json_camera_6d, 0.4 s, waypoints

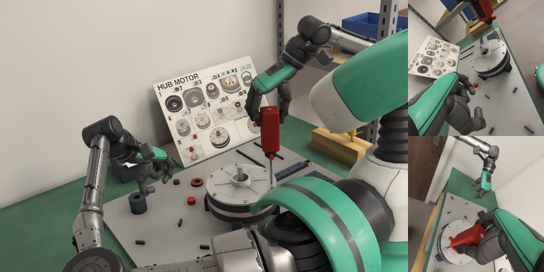R 156 -42 978, 7 86 50, -98 15 -13, 34, tips 23 23 124, 20 73 126, 4 71 125, -13 64 120, -28 83 110. L -107 124 973, 10 88 46, -62 42 -67, 16, tips 17 -25 106, 17 -69 108, 6 -44 74, -10 -40 66, -21 -39 60. Base. Camera 742, -9 -88 -46
{"right": {"position": [0.156, -0.042, 0.978], "rotation": [0.193, 0.485, -0.853, -0.979, 0.155, -0.133], "gripper": 0.034, "thumb": [0.023, 0.023, 0.124], "index": [0.020, 0.073, 0.126], "middle": [0.004, 0.071, 0.125], "ring": [-0.013, 0.064, 0.120], "little": [-0.028, 0.083, 0.110]}, "left": {"position": [-0.107, 0.124, 0.973], "rotation": [0.782, 0.218, -0.584, -0.616, 0.418, -0.668], "gripper": 0.016, "thumb": [0.017, -0.025, 0.106], "index": [0.017, -0.069, 0.108], "middle": [0.006, -0.044, 0.074], "ring": [-0.010, -0.040, 0.066], "little": [-0.021, -0.039, 0.060]}, "base": [0.000, 0.000, 0.000]}

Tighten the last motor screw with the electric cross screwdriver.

{"right": {"position": [0.126, -0.080, 1.003], "rotation": [-0.015, 0.514, -0.858, -0.996, 0.065, 0.056], "gripper": 0.020, "thumb": [0.016, 0.063, 0.107], "index": [0.020, 0.046, 0.117], "middle": [0.004, 0.059, 0.121], "ring": [-0.012, 0.059, 0.119], "little": [-0.028, 0.082, 0.110]}, "left": {"position": [-0.107, 0.124, 0.973], "rotation": [0.782, 0.218, -0.584, -0.616, 0.418, -0.668], "gripper": 0.016, "thumb": [0.017, -0.025, 0.106], "index": [0.017, -0.069, 0.108], "middle": [0.006, -0.044, 0.074], "ring": [-0.010, -0.040, 0.066], "little": [-0.021, -0.039, 0.060]}, "base": [0.000, 0.000, 0.000]}
